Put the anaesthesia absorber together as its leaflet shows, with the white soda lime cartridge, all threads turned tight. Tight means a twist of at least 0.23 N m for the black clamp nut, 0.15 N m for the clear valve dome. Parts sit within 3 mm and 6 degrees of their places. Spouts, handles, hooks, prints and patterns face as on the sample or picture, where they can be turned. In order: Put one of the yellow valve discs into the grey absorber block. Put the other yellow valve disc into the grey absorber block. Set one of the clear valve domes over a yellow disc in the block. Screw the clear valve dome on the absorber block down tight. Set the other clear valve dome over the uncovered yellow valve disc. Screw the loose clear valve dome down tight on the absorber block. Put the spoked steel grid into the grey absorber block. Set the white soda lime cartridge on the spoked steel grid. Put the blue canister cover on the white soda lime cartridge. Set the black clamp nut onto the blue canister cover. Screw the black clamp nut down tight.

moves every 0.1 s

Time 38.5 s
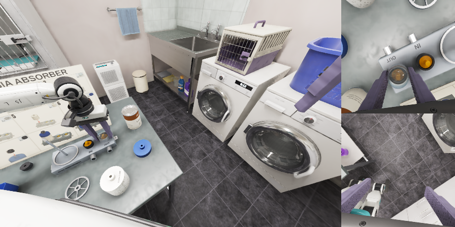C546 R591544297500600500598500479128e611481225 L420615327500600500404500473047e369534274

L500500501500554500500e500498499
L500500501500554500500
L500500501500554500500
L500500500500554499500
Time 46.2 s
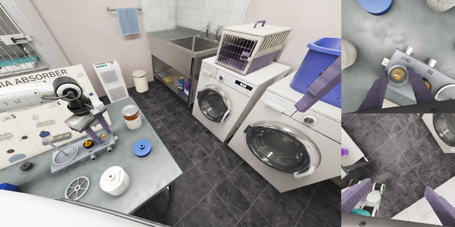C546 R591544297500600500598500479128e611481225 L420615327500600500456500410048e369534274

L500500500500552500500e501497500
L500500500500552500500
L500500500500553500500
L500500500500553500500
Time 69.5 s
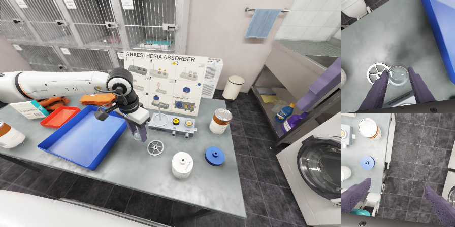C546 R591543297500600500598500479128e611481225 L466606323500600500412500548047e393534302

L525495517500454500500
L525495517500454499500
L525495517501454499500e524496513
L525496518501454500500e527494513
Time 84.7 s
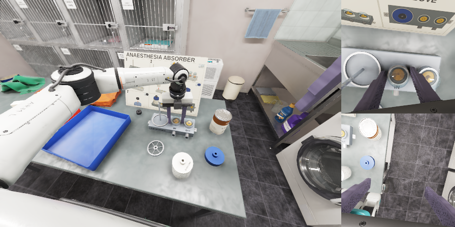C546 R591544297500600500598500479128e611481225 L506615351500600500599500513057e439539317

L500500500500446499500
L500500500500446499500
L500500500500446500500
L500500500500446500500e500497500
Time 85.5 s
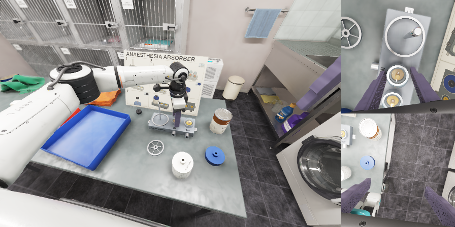C546 R591543298500600500598500479128e611481225 L506614351500600500478500597057e439538317

L500500500500446500500
L500500500500446500500
L500500500500446500500
L500500499500446500500
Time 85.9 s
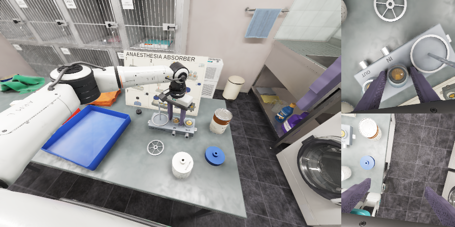C546 R591543297500600500598500479128e611481225 L506614351500600500413500549057e439538317

L500500500500446500500
L500500500500446500500
L500500500500447500500
L500500500500447500500
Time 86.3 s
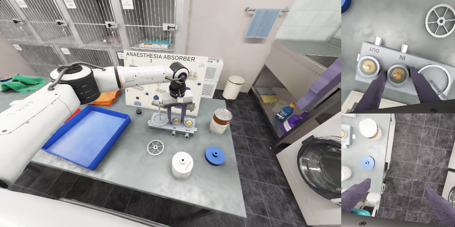C546 R591543297500600500598500479128e611481225 L506614351500600500405500469057e439538317

L500500500500446500500
L500500500500446500500e500496500
L500500500500446500500
L500500500500446500500
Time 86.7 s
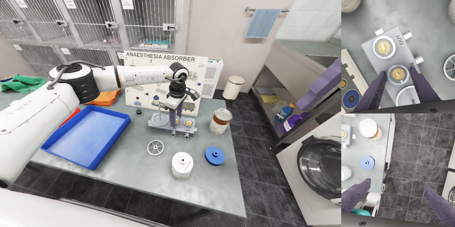C546 R591543297500600500598500479128e611481225 L506614351500600500459500409057e439537317

L500500500500446500500
L500500500500450500500
L500500500500469500500
hold
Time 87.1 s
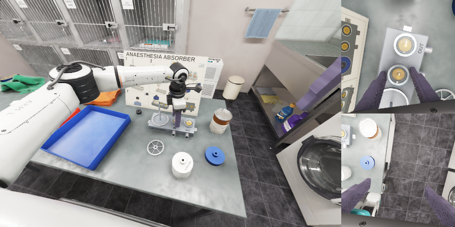C546 R591543297500600500598500479128e611481225 L506614351500600500516500401057e439538317

L500500500500499500500
L500500500500500500484
hold
hold
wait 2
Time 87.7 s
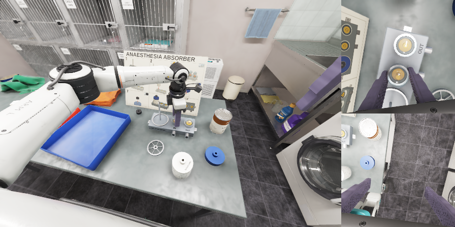C546 R591543297500600500598500479128e611481225 L506614350500600500516500401047e439538317

hold
L500500500500504500500
L500500500500523500493
L500500500500543500504
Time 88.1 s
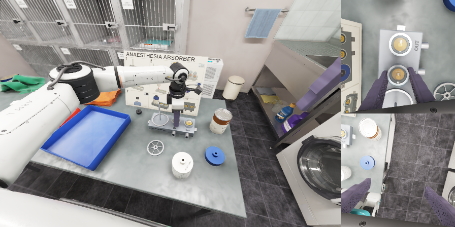C546 R591543297500600500598500479128e611481225 L506614350500600500491500400047e439538317

L500500500500552500500
L500500500500554500500
L500500500500554500500
L500500500500554500500
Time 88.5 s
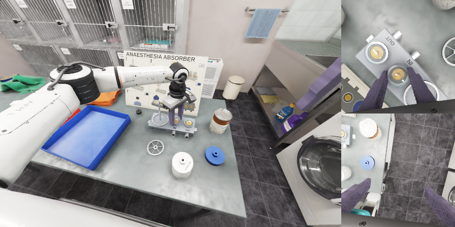C546 R591543297500600500598500479128e611481225 L506614350500600500421500439047e439538317

L500500500501554500500
L500500500501554500500
L500500500500554500500
L500500500500554500500
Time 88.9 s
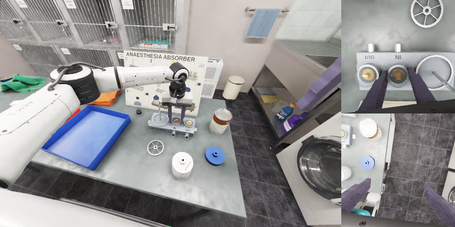C546 R591543297500600500598500479128e611481225 L506614350500600500401500517047e439538317

L499499500500554500500
L499499500500554500500
L499499500501554500500
L499499500501554500500
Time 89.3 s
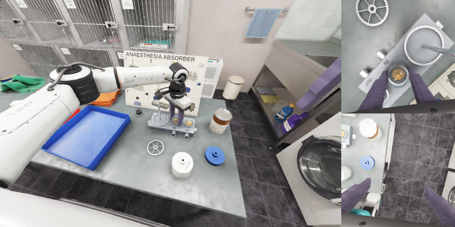C546 R591543297500600500598500479128e611481225 L506614350501600501446500584047e438539317

L499499500500554501500
L499499500500554501500
L499499500501554501500
L499499500501554501500
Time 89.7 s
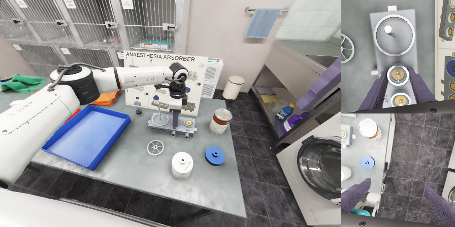C546 R591543297500600500598500479128e611481225 L506614350501600500526500597047e438539317

L499499501501554501500
L499499501500554500500
L499499501500554500500
L499499500501554500500
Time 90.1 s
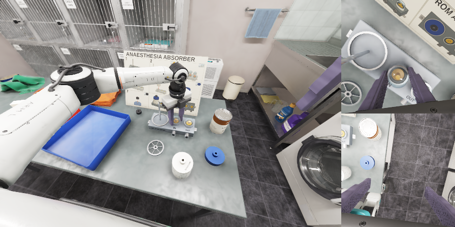C546 R591543297500600500598500479128e611481225 L506614350501600500589500546047e439539317

L499499500501554501500
L500499500501554501500
L500499500500554500500
L499499500500554500500e499497500
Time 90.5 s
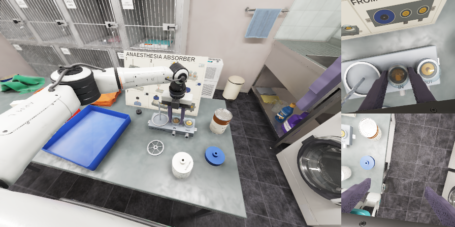C546 R591543297500600500598500479128e611481225 L506614350500600500594500465047e439539317

L499499500500554500500
L499499500500550500500
L499499500501531500500
L500499500501511500500
